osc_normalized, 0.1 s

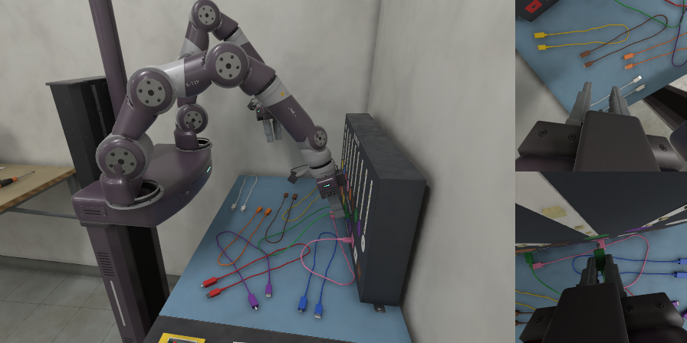R 558 -29 145, 38 0 -92, 0 -100 0, 15. L 340 289 256, 18 -16 -97, -68 -74 -1, 30. Base. Camera 464 -731 562, -17 90 -40, 98 17 -3

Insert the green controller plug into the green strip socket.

[0.020, 0.002, -0.002, 0.000, 0.000, 0.000, 1.00, 0.000, 0.000, 0.000, 0.000, 0.000, 0.000, 0.36, 0.000, 0.000, 0.000]
